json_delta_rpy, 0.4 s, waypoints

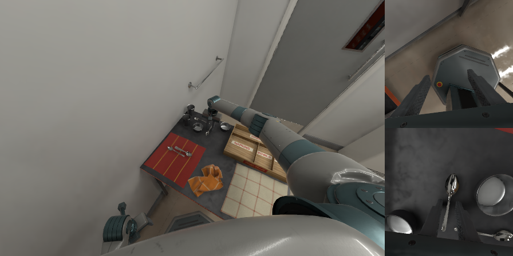R 722 -281 816, 0 0 -100, 63 78 1, 28. L 195 222 776, -1 -3 -100, 44 -90 2, 83. Base. Head -12 50. Camera 129 -17 1589, 62 -13 -77, -21 -98 0

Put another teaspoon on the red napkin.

{"right": {"position": {"x": -0.3, "y": -0.9, "z": -0.9}, "rotation": {"roll": -0.1, "pitch": 0.0, "yaw": -0.5}, "grip": 0.11}, "left": {"position": {"x": 0.1, "y": 0.2, "z": 0.0}, "rotation": {"roll": 0.0, "pitch": -0.2, "yaw": 0.0}}, "base": {"forward": 0.3, "left": 0.1, "turn_left": 0.0}}
